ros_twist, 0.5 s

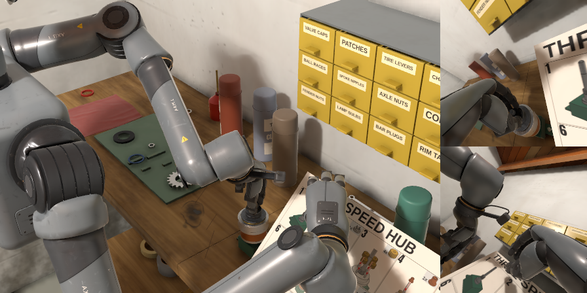R 472 -359 1131, 62 55 -56, 40 39 83, 12, tips 17 32 124, 25 61 124, 6 61 124, -14 61 121. L 449 -199 1031, 1 0 -100, -78 -62 -1, 17, tips 17 -32 123, 25 -63 124, 6 -67 124, -13 -40 63. Base. Camera -139 -918 1780, 48 68 -54, 80 -60 -5

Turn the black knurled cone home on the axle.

right_twist: {linear: {x: 0.000, y: 0.000, z: 0.000}, angular: {x: 0.00, y: 0.00, z: 0.00}}
right_gripper: {position: 0.013}
right_thumb: {thumb_x: 0.000, thumb_y: 0.000, thumb_z: 0.000}
right_index: {index_x: 0.000, index_y: 0.000, index_z: 0.000}
right_middle: {middle_x: 0.000, middle_y: 0.000, middle_z: 0.000}
right_ring: {ring_x: 0.000, ring_y: 0.000, ring_z: 0.000}
left_twist: {linear: {x: -0.001, y: 0.000, z: 0.000}, angular: {x: 0.01, y: -0.01, z: -1.81}}
left_gripper: {position: 0.003}
left_thumb: {thumb_x: 0.000, thumb_y: -0.001, thumb_z: 0.000}
left_index: {index_x: 0.000, index_y: -0.003, index_z: 0.000}
left_middle: {middle_x: 0.000, middle_y: 0.000, middle_z: 0.002}
left_ring: {ring_x: 0.000, ring_y: -0.002, ring_z: -0.005}
cmd_vel: {linear: {x: 0.000, y: 0.000}, angular: {z: 0.000}}
